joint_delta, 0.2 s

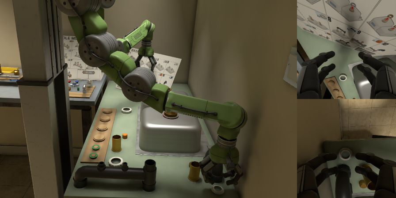R joints 17 23 20 43 148 104 -48, 566 -341 44, -1 1 -100, -100 2 1, 39, tips 19 -28 131, 18 28 131, -18 28 131, -18 -28 131. L joints 53 -23 67 67 123 144 -129, 311 495 186, 0 0 -100, 94 -33 0, 58, tips 18 37 146, 18 -37 146, -18 -37 146, -18 37 146. Torso joints 726. Base. Camera 280 -1053 637, 4 92 -38, 100 -2 5

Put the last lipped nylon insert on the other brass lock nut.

R500499497501504489497500t500499500i500500500m500500500r500501500 L500500500500500500500501t500500500i500500500m500499500r500500500 B500500500
